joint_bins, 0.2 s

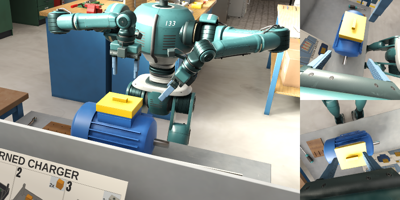R joints 98 24 -81 112 -77 99 89, 358 -44 363, -1 0 -100, 0 100 0, 75. L joints 113 60 -110 116 -56 58 137, 402 139 340, -1 -57 -82, -100 -1 1, 110. Torso joints 459. Base. Camera 1507 409 850, -86 -26 -44, -31 95 5

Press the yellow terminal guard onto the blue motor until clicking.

done
